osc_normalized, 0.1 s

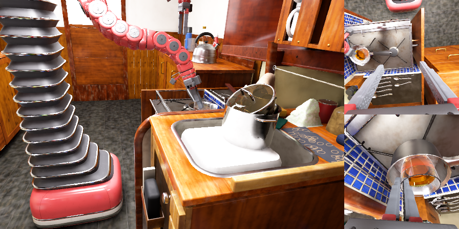R 628 -377 796, 37 -28 -88, 60 80 0, 5. L 610 -73 1101, 0 0 -100, 0 100 0, 80. Camera 249 -1230 1131, 25 89 -39, 97 -25 5

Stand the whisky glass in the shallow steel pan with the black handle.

[-0.001, -0.003, -0.003, 0.001, 0.004, 0.000, 0.49, 0.000, 0.000, 0.000, 0.000, 0.000, 0.000, -1.00]
